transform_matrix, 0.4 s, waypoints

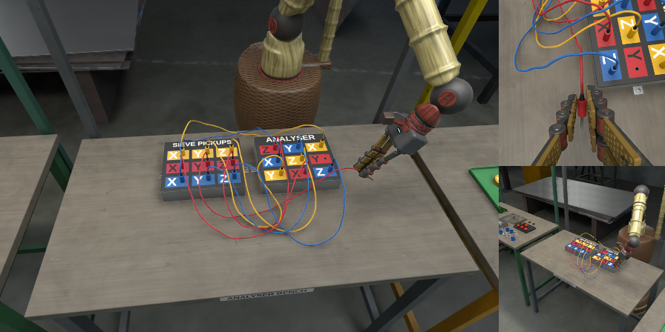R 608 139 136, -3 -43 -90, -100 8 0, 13. Base. Camera 1162 -269 809, -66 10 -75, 11 99 3
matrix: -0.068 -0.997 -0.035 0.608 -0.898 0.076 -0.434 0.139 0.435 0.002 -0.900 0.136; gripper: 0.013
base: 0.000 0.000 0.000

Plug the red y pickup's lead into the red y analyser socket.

matrix: -0.035 -0.999 -0.039 0.577 -0.720 0.052 -0.692 0.138 0.694 0.004 -0.720 0.155; gripper: 0.000
